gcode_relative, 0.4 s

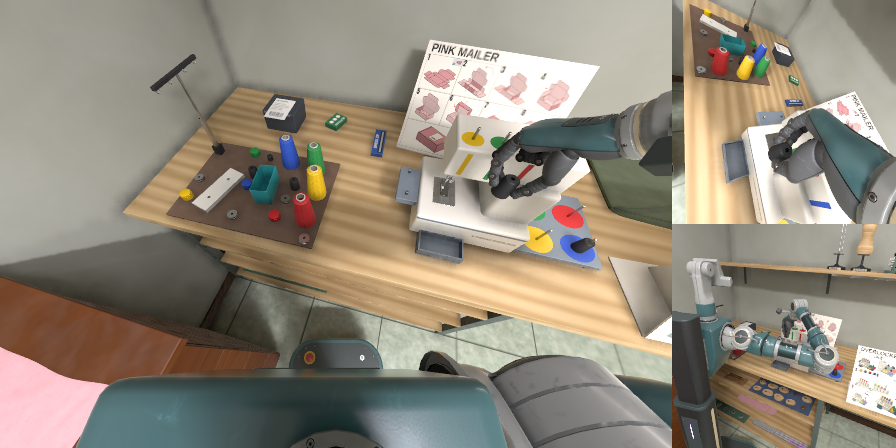R 373 -295 252, 0 0 -100, 84 54 0, 20, tips 15 28 124, 24 63 125, 6 63 125, -10 42 56, -22 41 51. Base. Head 0 59. Camera 119 -5 543, 52 0 -86, 0 -100 0

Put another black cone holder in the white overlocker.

G91 G1 X-16.2 Y-92.8 Z8.9 A0.0 B0.0 C-5.8 S5.2
